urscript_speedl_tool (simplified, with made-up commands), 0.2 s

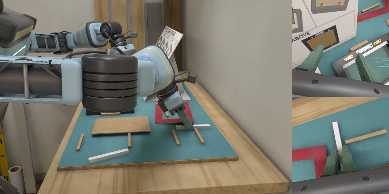R 126 354 718, 50 87 1, 1 1 -100, 10. L -54 271 1045, 46 83 -32, -58 0 -81, 70. Base. Camera 384, -1 34 94, 100 2 0

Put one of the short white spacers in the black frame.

right: speedl(in_tool([-0.001, 0.000, 0.001, 0.00, 0.00, 0.00]), a=5)
right: rq_move(255)
left: speedl(in_tool([0.000, 0.000, 0.000, 0.00, 0.00, 0.00]), a=5)
left: rq_move(93)
set_base([0.000, 0.000, 0.00])
